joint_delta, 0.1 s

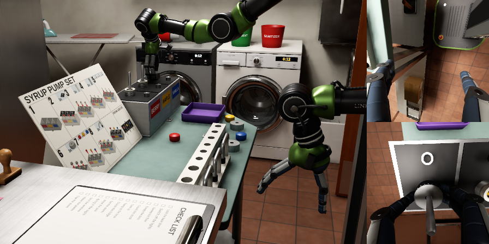R joints 18 47 50 -37 -84 -109, 699 -484 957, 0 2 -100, -2 100 2, 43, tips 0 -30 144, 12 30 146, -12 30 146. L joints -4 -53 138 1 -110 2, 130 218 846, 25 0 -97, -97 3 -25, 126, tips 0 75 145, 12 -74 147, -12 -74 147. Torso joints 661. Base. Camera 181 1076 1340, 23 -91 -34, -97 -24 -1

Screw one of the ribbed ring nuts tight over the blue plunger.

R494541422468438641487t500499500i500501500m500501500 L499500500500499501500i500500500m500500500 B500500500
